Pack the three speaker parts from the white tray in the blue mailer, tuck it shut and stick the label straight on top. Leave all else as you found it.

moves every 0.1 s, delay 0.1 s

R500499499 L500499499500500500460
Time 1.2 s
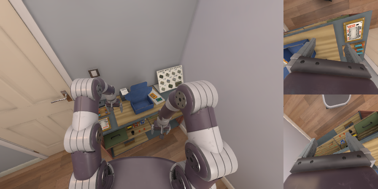C544 R532671320500600501400500500094e539550292 L445665362500600500400500500094e450560310

L505503494500500500460
L513509486500500500474
L521514477501500500500
L526518471
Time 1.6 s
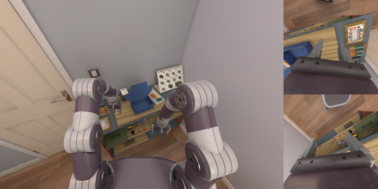C544 R532671320500600501400500500094e539550292 L450669356500600500400500500051e453559309

L528520469
L529521469500499500500
L529521469
L528521469501500499500
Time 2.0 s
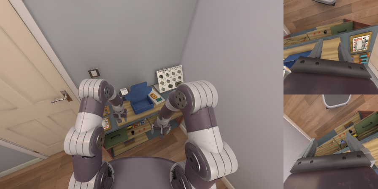C544 R532671320500600501400500500094e539550292 L463678344499600501400499499051e460560309

L525518472501500499500
L520514477
L512509485
L505503494
